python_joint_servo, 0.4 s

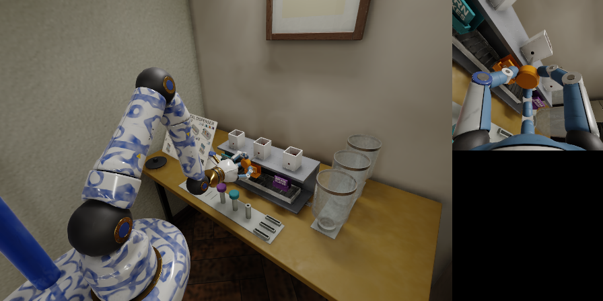R joints -21 49 -12 133 16 -76 70, 602 25 193, 97 -9 -23, 4 -88 48, 36, tips 0 -26 146, 23 13 146, -22 12 146. Torso joints 580. Base. Camera -14 -400 716, 65 55 -52, 60 -79 -8
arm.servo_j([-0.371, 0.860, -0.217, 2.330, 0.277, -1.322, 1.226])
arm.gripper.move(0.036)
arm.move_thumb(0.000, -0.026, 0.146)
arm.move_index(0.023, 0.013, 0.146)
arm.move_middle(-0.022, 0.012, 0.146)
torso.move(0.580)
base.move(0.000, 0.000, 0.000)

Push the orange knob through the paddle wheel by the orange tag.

arm.servo_j([-0.386, 0.889, -0.224, 2.291, 0.293, -1.315, 1.228])
arm.gripper.move(0.021)
arm.move_thumb(0.000, -0.014, 0.142)
arm.move_index(0.010, 0.005, 0.140)
arm.move_middle(-0.009, 0.003, 0.140)
